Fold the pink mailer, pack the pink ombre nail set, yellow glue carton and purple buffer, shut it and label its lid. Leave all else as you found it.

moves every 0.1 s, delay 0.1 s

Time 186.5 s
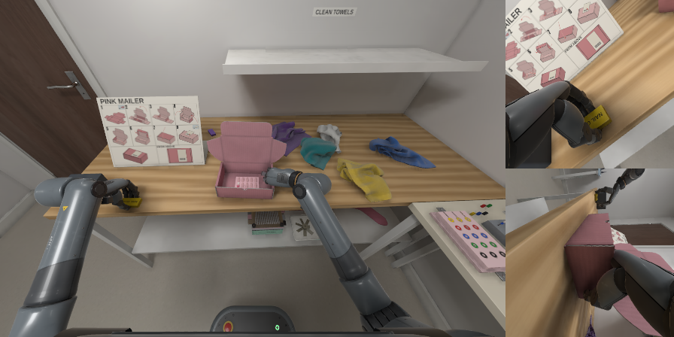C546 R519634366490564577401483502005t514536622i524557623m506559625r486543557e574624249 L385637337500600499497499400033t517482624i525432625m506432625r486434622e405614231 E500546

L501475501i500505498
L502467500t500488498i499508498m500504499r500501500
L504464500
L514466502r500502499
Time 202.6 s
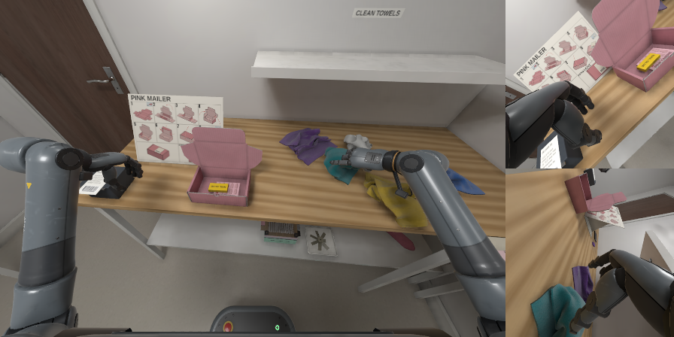C546 R591614364509575565405486529071t517487622i529605624m506544575r487540567e613601238 L401606335500600500474500403043t517483623i526424624m506424625r485424621e404612244 E500546

R499500501 B535503574
B537503576
L499500500 B537503575
B536503571
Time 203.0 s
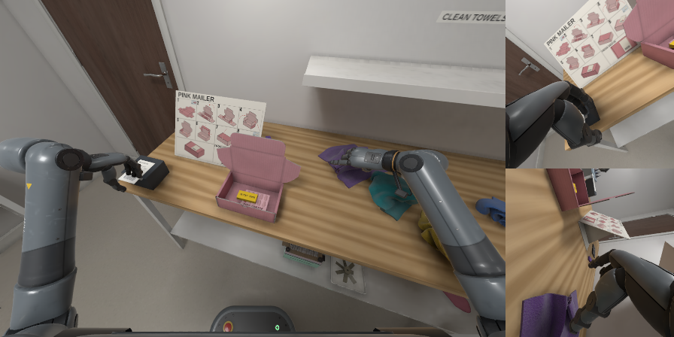C546 R591614364509575565405486529071t517487622i529605624m506544575r487540567e613601237 L401606334500600500475500403043t517483623i526424624m506424625r485424621e404612244 E500546

B533502566
B529502558
R500499498 B525502549
B520501540
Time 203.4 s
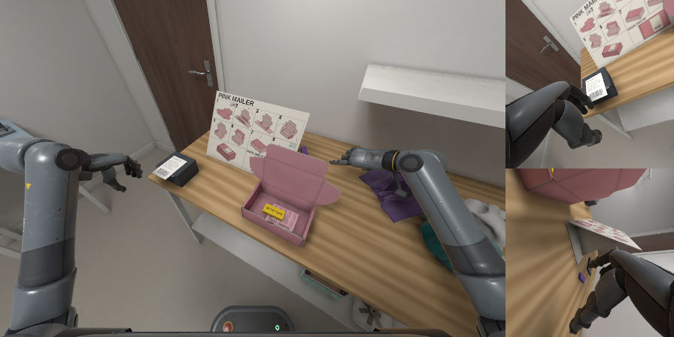C546 R591614364509575565405486529071t517487622i529605624m506544575r487540567e613601239 L401606334500600500475500403043t517483623i526424624m506424625r485424621e404612243 E500546

L501500500 B514501526
R501499498 B507501514
R503499497 L502498500500501500500
hold
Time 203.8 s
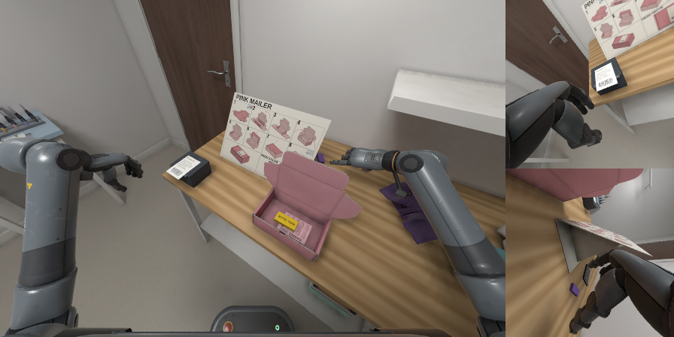C546 R591614363509576565405486529071t517487622i529605624m506544575r487540567e613601242 L402606334500600500475500403043t517483623i526424624m506424625r485424621e403612243 E500546

hold
hold
hold
R505502514498499500500t500505502i499495501 B500500500
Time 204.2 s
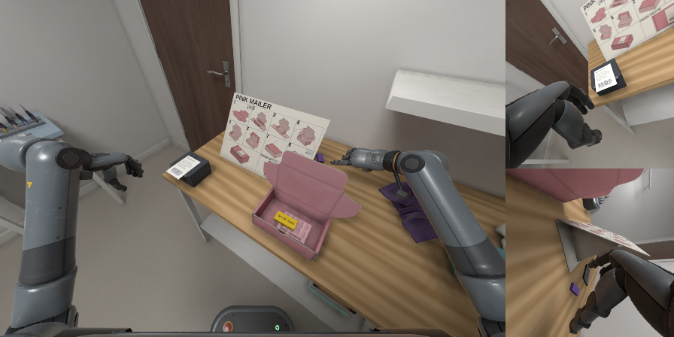C546 R592614363509575565405486529071t517487622i529605624m506544575r487540567e613601242 L402605335500600500474500403043t517483623i526424624m506424625r485424621e403612244 E500546

R510505528497499500500t500511502i499489501
R513507537496499501500t500512502i499489501
R512508539496499501500t500512500i499491499
R508507538496499501500t500507500i499492499
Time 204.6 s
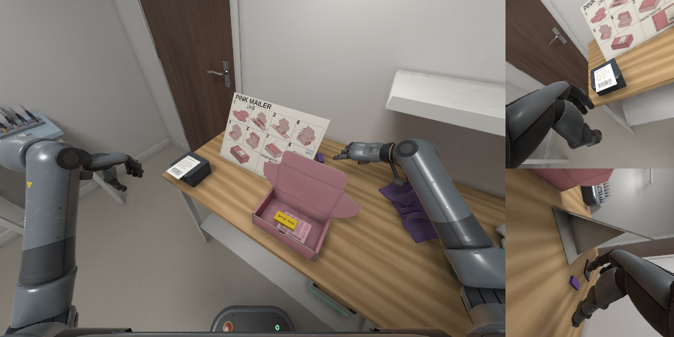C546 R596616375507578562405487528055t517497624i528593626m506544575r487540567e612598253 L402605335500600500474500403043t517483623i526424624m506424625r485424621e403612244 E500546

R502508537496498500500i499490500
R492508535496498500500t500504499i499490500
R483509532497499500500t500509500i500495500
R477509528497500500500t500507500i500500499
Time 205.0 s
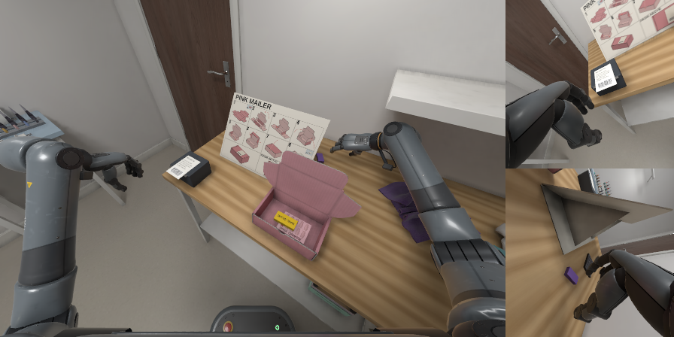C546 R595620391505582557404488526042t517504624i527581625m506544575r487540567e606593272 L402605335500600500474500403043t517483623i526424624m506424625r485424621e403612244 E500546

R474508524497499500500t500509500i499490499m500500499r500500499
R474507521498499500500t500498500i500498500m500499500r500499500
R477506518t500501500r500500501
R487504510499500500500t500503500i500498500r500500501
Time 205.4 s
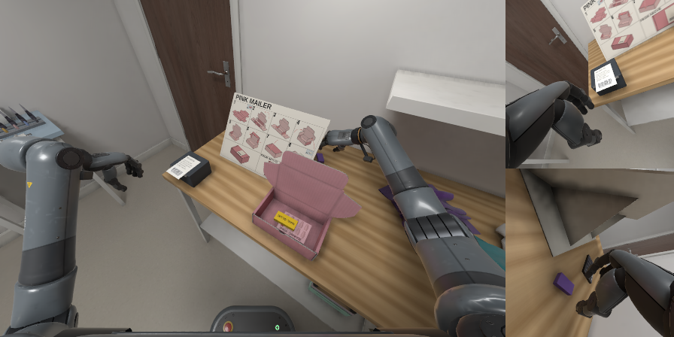C546 R584624401504584553404489525033t517511624i526576625m506544574r487540566e598590284 L402605335500600500474500403043t517483623i526424624m506424625r485424621e403612244 E500546

Rt501517498i499484497m500500498r500501498
Rt500501499i500502500m500501500r500500499
Rt500497500
Rr500500501
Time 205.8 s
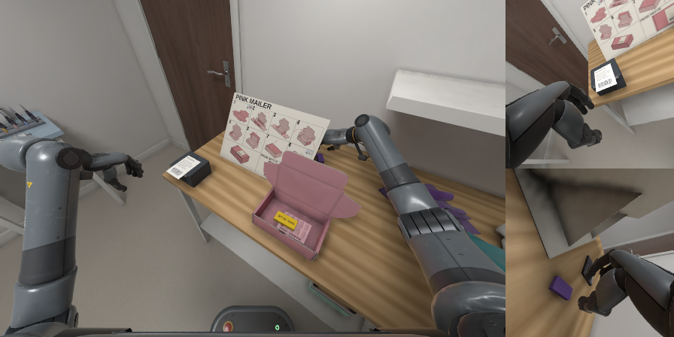C546 R582624403504585553404489526023t517518623i526572624m506544574r487540566e595589287 L402605335500600500474500403043t517483623i526424624m506424625r485424621e403612244 E500546

Rm500500501r500500501
R499506501
R499516502500499500500
R499523502500498500500
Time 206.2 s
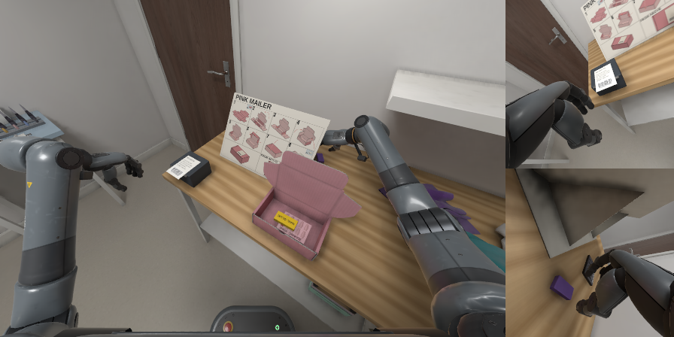C546 R582626403504585553404489525032t517513624i526579625m506544575r487540567e595589287 L402605335500600500474500403043t517483623i526424624m506424625r485424621e403612244 E500546

R499524502
R500522501
R500520500
R500515499
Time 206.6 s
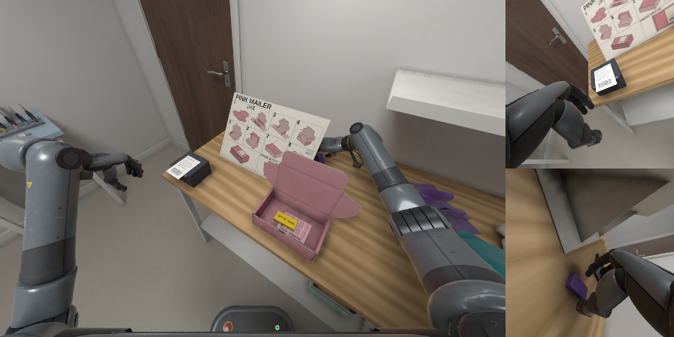C546 R581636404503585553403489524032t517513624i526579625m506544575r487540567e592590288 L402605335500600500474500403043t517483623i526424624m506424625r485424621e403612244 E500546

R500508499
hold
Rt503500500
Rt504501500
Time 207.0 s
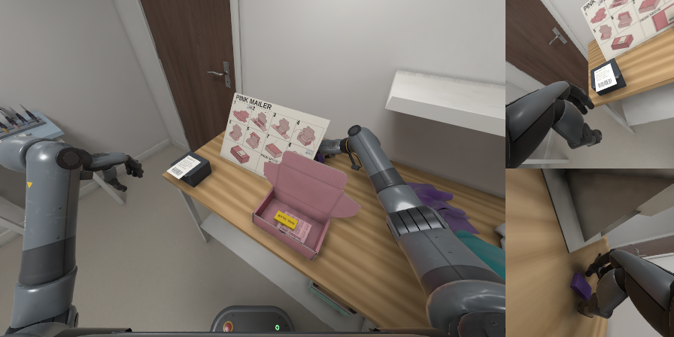C546 R581638404504584554403489524032t514513623i526579625m506544575r487540567e591591289 L402605335500600500474500403043t517483623i526424624m506424625r485424621e403612244 E500546

R501505500t503506500i500495500
R501501500t503505500
R500500500i500495500
Rt502504500i499495500
R499500500t502504500i500495500
